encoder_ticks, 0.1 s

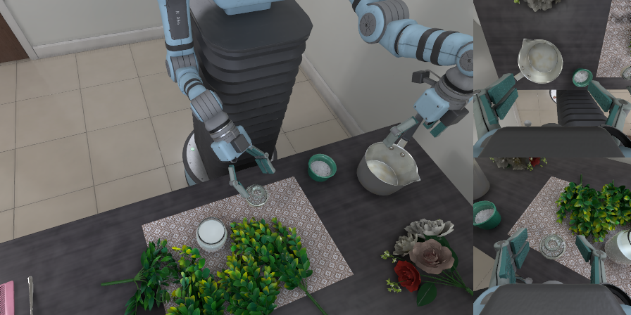R joints 5 1 108 23 -69 -27, 476 -136 846, 67 35 -66, 47 -88 0, 85. L joints 69 0 46 0 -115 0, 552 212 984, 0 0 -100, 0 -100 0, 120. Torso joints 353. Camera 777 -351 1511, -48 24 -84, 36 93 6
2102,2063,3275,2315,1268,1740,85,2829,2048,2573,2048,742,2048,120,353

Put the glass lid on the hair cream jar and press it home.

2102,2054,3230,2312,1312,1715,57,2828,2048,2574,2048,741,2048,120,353
